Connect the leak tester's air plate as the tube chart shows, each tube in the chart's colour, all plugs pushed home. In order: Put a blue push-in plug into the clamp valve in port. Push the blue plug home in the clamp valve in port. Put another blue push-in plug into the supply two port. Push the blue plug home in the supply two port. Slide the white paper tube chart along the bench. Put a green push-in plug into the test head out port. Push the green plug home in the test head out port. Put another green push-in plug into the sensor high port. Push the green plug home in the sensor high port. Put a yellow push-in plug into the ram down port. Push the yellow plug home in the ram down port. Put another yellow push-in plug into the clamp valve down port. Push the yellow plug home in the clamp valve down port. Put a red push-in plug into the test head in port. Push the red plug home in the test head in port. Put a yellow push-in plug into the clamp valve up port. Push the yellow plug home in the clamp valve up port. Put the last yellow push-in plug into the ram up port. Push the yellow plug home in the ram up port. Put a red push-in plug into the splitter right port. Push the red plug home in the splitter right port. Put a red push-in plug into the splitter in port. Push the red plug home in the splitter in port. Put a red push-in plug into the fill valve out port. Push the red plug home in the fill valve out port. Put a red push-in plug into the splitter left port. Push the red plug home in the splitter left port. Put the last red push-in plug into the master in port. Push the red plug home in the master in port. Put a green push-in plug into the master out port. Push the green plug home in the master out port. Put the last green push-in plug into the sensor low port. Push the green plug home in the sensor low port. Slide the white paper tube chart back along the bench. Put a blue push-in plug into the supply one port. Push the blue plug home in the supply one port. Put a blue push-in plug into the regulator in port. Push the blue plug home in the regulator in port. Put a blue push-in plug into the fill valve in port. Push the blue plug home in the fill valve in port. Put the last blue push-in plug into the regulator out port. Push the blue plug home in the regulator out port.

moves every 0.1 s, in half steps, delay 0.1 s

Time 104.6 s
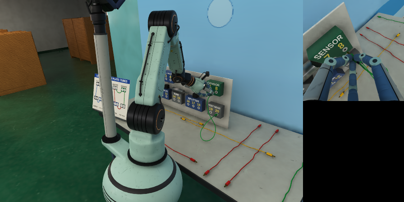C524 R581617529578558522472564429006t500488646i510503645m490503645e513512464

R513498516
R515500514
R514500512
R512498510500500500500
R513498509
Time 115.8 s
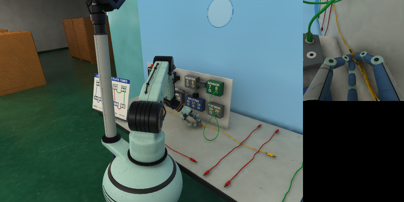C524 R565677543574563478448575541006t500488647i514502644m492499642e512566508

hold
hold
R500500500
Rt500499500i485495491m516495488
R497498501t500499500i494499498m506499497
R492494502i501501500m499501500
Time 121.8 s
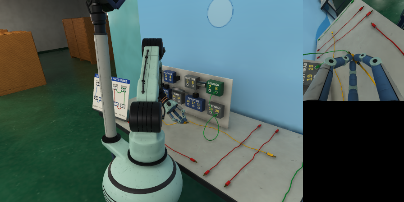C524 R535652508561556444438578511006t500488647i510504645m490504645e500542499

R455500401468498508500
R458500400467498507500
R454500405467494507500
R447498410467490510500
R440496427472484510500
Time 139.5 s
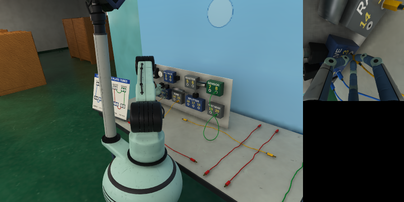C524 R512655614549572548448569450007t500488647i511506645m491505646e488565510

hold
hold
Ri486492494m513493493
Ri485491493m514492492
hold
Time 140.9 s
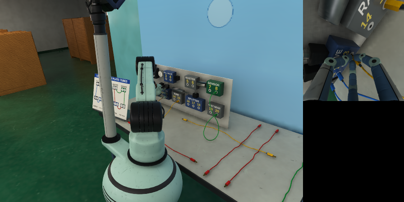C524 R512655614549573548448569450005t500488647i510503646m490503646e488565510

R510500507
hold
R505500503
hold
Rt500497501
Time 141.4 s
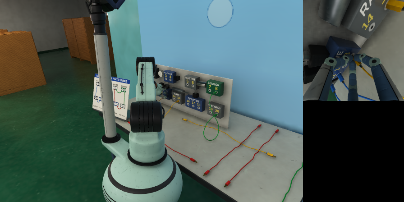C524 R513655615549572548448569450005t500489646i509504646m490503646e489566510

Rt500496502
hold
Ri490497495m511497494
Rt500499500i497499498m504499498
R503500499i501501500m499501500
R499498497500502500500t500496500i503502500m497502500
R494498494501502498500t500494500i505503500m496503500
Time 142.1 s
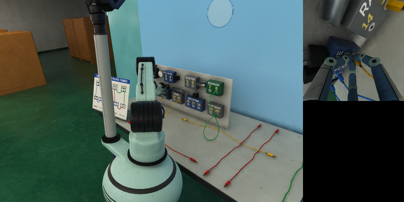C524 R513655615549572548448569450006t500489646i509504646m489503646e489566510

R488502490501502498500t500492500i506504500m495505500
R484504485501504498500i504504501m497505501
R484506485501504498500t500498501
R488506490501502498500
R492506495i501501500
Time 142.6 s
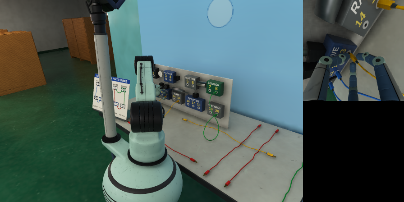C524 R510655612552571548448570452020t500481646i515508646m484508646e486564509

hold
hold
hold
Ri491495500m509495500
Ri479488486m522488486
Ri479488486m522488486
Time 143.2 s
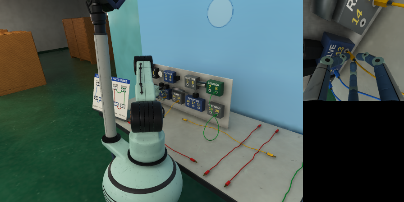C524 R509656611552571547448571452019t500481647i515508647m485508647e486564509

Ri480489485m521489485
Ri478494484m523494484
Ri476496483m524496483
Rt500501499
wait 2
R508502505
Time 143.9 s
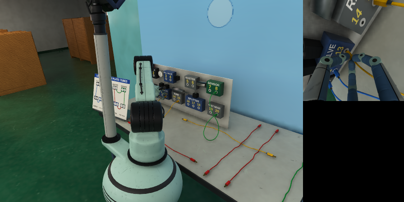C524 R509656611552571547448570452008t500481647i509500642m492499642e486564509

R513504509
R519504515
R524504518
R526502519
R525502516
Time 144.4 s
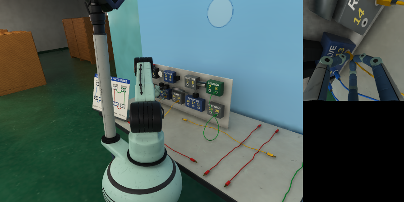C524 R510657612552571547448570452008t500482646i508503642m492503642e486566510

R520502513
R516502513
R507504504
R499504494
R499504494
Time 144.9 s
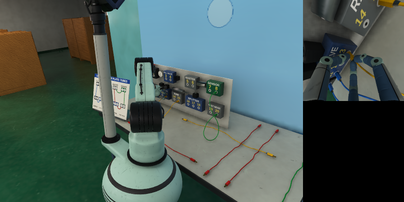C524 R511656613552571547447570452009t500481646i508504642m492504642e487566510

hold
hold
Ri477495484m525495484
Rt500498500i497504499m505503498
R499496497i513512506m488512505
R496494495i515513507m486513506
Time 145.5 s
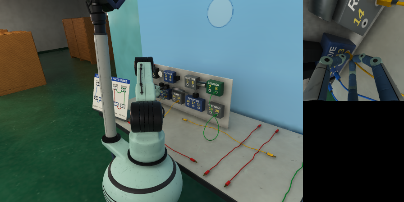C524 R510657613552571548448570452008t500481646i508502642m491502642e487565510

R489488491i514511506m486512505
R485478486i503501501m496502501
R490468472498496499500i498497499m502498499
R500458457494492498500i496496498m504496499
R513448439492490502500
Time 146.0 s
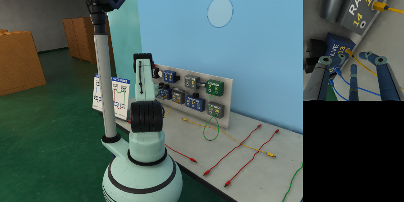C524 R508652609552571548448571451030t500479646i520512648m479513647e486558507

R526442424491490503500
R537440414492492502500
R542444415492494502500m501500500
R545448417493496503500
R549450418493498503500
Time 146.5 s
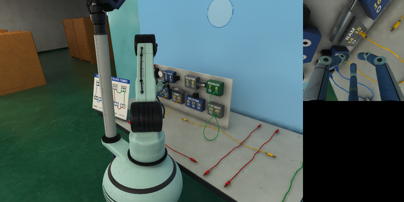C524 R515637589547574547452567443026t500479646i518510646m482510647e492534493

R552452417495498504500
R555454416
R558458416498500503500
R559460417
R561462418501502503500
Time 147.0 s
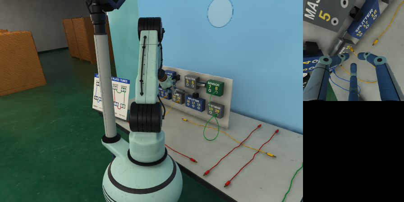C524 R528626569544577547452564440025t500479646i518510646m482510647e500516475

R563464419502504504500
R564468420502504504500
R569472421501506503500
R572476423502506501500
R574480424502508501500
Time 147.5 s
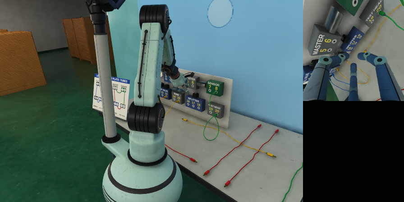C524 R547615545542578547448563442025t500479646i518510646m482510647e505506455

R577484426502508501500
R580488433502508501500
R584496433502508501500
R587502437500508500500
R589510444499508502500
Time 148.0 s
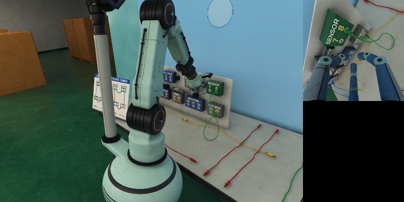C524 R569611526544577546444564448025t500479646i518510646m482510647e509503443

R592514451499508502500
R595522454
R596528460497504501500
R596534470500502500500
R597540475500498500500
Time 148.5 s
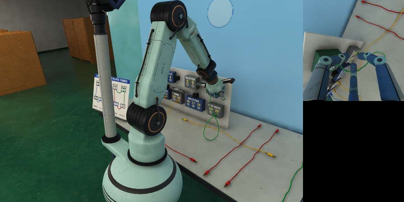C524 R593617513545578543440562450025t500479646i518510646m482510647e519506445

R596546484501496498500
R592550491501496498500
R593558497501494498500
R592560503502490497500
R587564509502490497500
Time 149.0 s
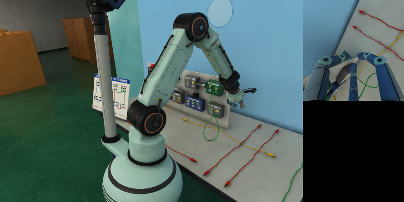C524 R619630509543578545441562448025t500479646i518510646m482510647e540518450

R584566514502490497500
R581570519503488495500
R576572523504486493500
R572574528504486493500
R568572531505486492500
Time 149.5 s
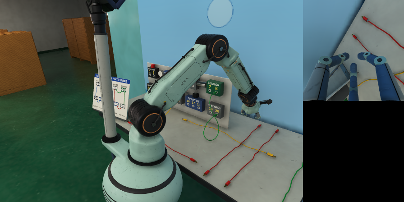C524 R641649513540576552450565443025t500479646i518510646m482510647e561539455

R558568531505486492500
R546558528505488492500
R532544524504492493500
R520530518502494494500
R507514512
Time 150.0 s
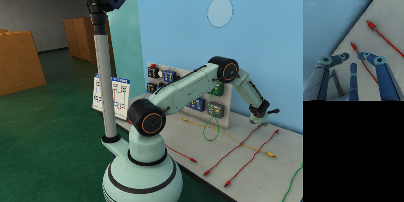C524 R655666520538571559460570441025t500479646i518510646m482510647e573562457

R501504506
hold
hold
R508516517500504500500
R517534535500508500500
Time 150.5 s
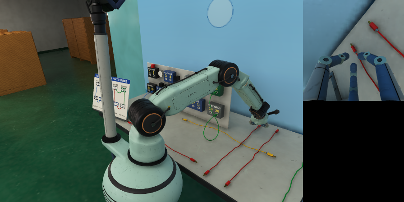C524 R656668521538571559462571440025t500479646i518510646m482510647e573565458

R521548545500510500500
R522544543500510500500
R517536533
R513524523501504498500
R508512513
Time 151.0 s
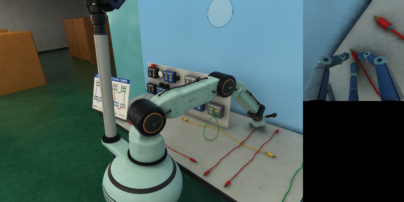C524 R661679532542571556458570443025t500479646i518510646m482510647e574580464

R502506504
Rm499502501
Ri501502501
Rt500509500i490496501m510496501
Ri482491492m519491491
Ri484492492m516492492
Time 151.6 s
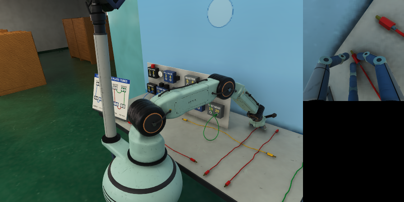C524 R662680533543570556458571444019t500481647i516508646m485507646e574582465

Ri489497494m511497494
Ri491501497m509501497
Ri492501497m508502497
hold
hold
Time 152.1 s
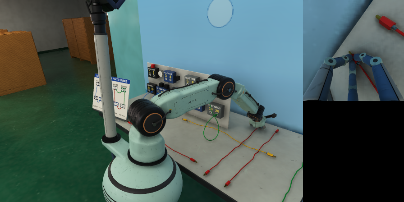C524 R662680533543570556458571444006t500488646i511503645m490502645e574583465

hold
hold
R500492500
R500480500
R500466500
R500460500
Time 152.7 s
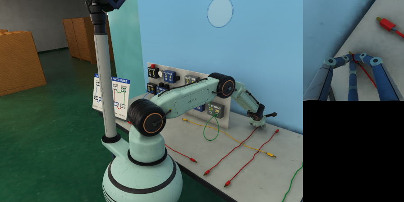C524 R662677533543570556458571444006t500488646i511504645m490503645e574581464

R500474500
hold
R500500500
hold
R500496500
R498480499
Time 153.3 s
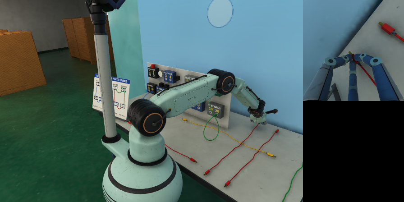C524 R662672533543570556458571444006t500488646i511504645m490503645e573576464

R497458498500502500500
R494436494499504497500
R487420487496504495500
R477410477495506497500
R465408470492508497500
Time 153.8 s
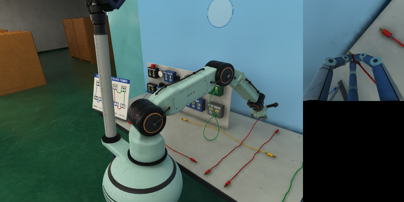C524 R661660531546570555458571444006t500488646i511504645m490504645e570564463

R453414462491508496500
R445422457491510496500
R437430454489510498500
R429434451487510498500
R423444449485510497500
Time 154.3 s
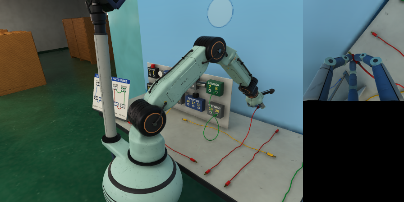C524 R649637521553572545455569443006t500488646i511504645m490504645e557536459

R420450450486508496500
R416454450486508496500
R411458449484508495500
R409464452486508493500
R407468456487506494500
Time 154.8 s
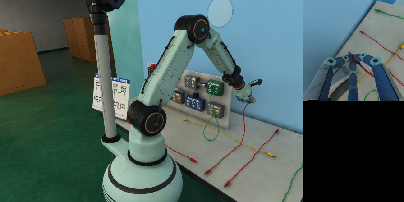C524 R628622507559574532454563438006t500488646i511504645m490504645e537516451

R405472459487504494500
R405476459486504496500
R403480462485504497500
R400484466484504499500
R397490471483502503500
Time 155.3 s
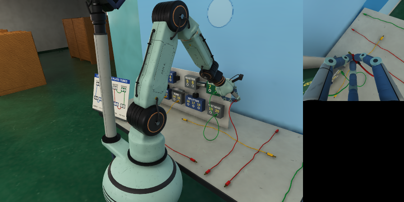C524 R603613496565573520455559433006t500488646i511504645m490504645e517504442

R398494476486502507500
R396500480486502510500
R397506482485500512500
R397510490486498515500
R398516498487496513500
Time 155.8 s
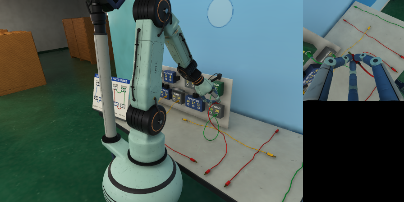C524 R575612488561579509451547427006t500488646i511504645m490504645e503500432

R398526510486490507500
R399532522483484503500
R413540538483480496500
R423550555485476490500
R447558570489474483500
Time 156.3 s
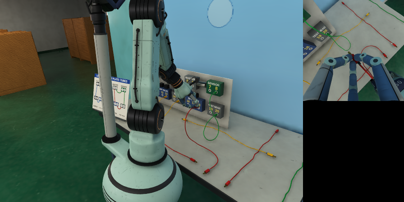C524 R551617490557582504456535417006t500488646i511504645m490504645e500500435

R469562580494476480500
R504560582500484478500
R530556577506492480500
R555552570511498483500
R569548562514504485500
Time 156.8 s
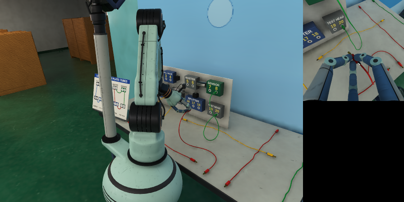C524 R543632510570571511478535409006t500488646i511504645m490504645e501511467

R578550556513506487500
R580552553513508487500
R576554548511510490500
R570554546510510492500
R557548537507508493500
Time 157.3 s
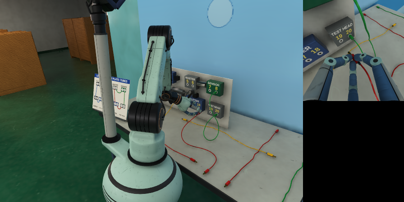C524 R564647527579560513478548415006t500488646i511504645m490504645e510529487

R542538530506506494500
R526522519505504496500
R513512509
R507506504
hold
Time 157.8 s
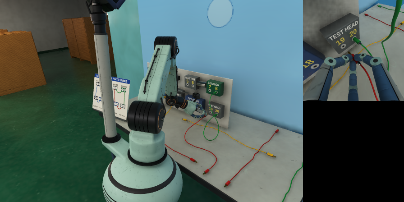C524 R574656534582556512476552418006t500488646i511504645m490504645e516540494

hold
hold
hold
hold
R513494513494506506500
